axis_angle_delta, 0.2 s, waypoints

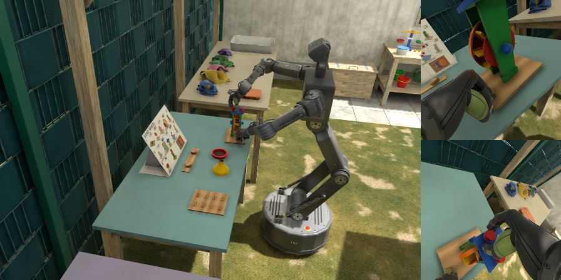R 535 -34 226, 0 0 -100, 64 -77 0, 36, tips 14 22 124, 23 72 125, 6 73 125, -10 41 61, -22 40 55. L 454 37 28, 5 -32 -95, -97 23 -12, 0, tips 21 -44 80, 17 -48 125, 6 -44 75, -10 -40 66, -22 -38 60. Base. Camera 208 2113 1282, 19 -83 -52, -97 -23 2

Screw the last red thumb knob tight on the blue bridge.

right position: 0.1 0.0 0.0; rotation: 0.01 0.00 1.00 46.6; gripper: 3.7; thumb: 0.0 -0.1 0.0; index: 0.0 0.0 0.0; middle: 0.0 0.0 0.0; ring: 0.0 0.0 0.3; little: 0.0 0.0 0.3
left position: -0.4 0.3 -1.3; rotation: 0.56 0.63 0.53 1.3; thumb: 0.0 -0.1 0.1; index: -0.1 -0.3 0.1; middle: 0.0 0.0 0.0; ring: 0.0 0.0 0.1; little: 0.0 0.0 0.0
base: 0.0 0.0 0.0
